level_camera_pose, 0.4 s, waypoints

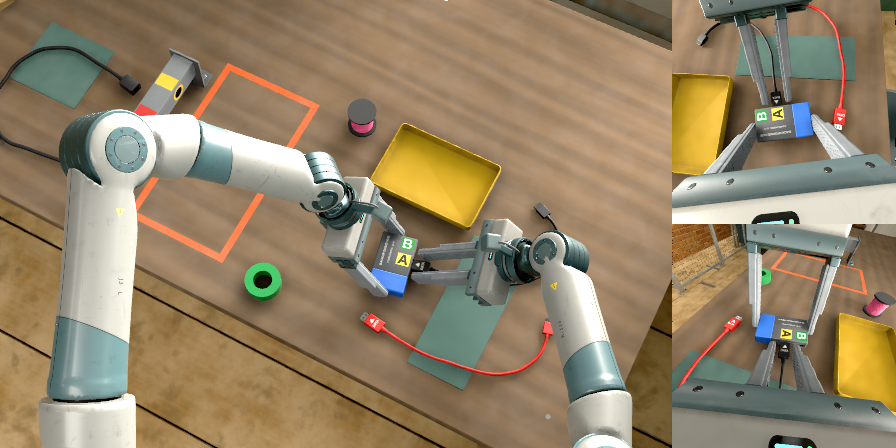R 96 1713 676, -73 64 21, 28 0 96, 31. L 35 1710 686, 41 91 -12, -27 0 -96, 99. Camera 1734, -3 92 40, 100 3 0
R524928419427564521528500596031 L509927421541591488473500404099

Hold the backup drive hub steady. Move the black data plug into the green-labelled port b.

R524928419427564521528500596005 L509931421541591488473500404086
